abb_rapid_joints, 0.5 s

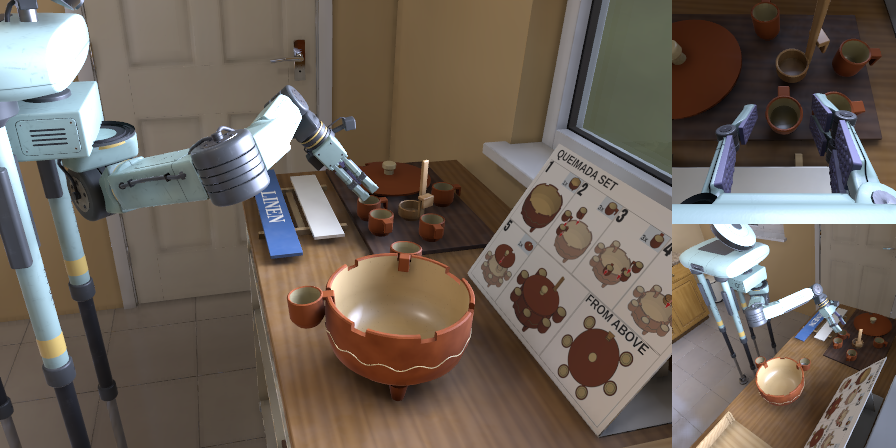R joints 55 109 -81 128 -111 76 81, 748 77 101, 67 -1 -74, 0 -100 1, 62. Torso joints 608. Base. Camera 420 -1077 629, 20 86 -47, 97 -22 1
MoveAbsJ [54.8,108.8,-80.6,127.6,-111.1,76.3,80.6], vmax, fine, tool0;
g_MoveTo 61.9;
Set_torso [607.6];
Set_base [0.0,0.0,0.0];

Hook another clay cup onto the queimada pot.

MoveAbsJ [55.7,105.6,-84.5,128.0,-115.8,72.1,77.8], vmax, fine, tool0;
Set_base [0.0,-0.1,0.0];
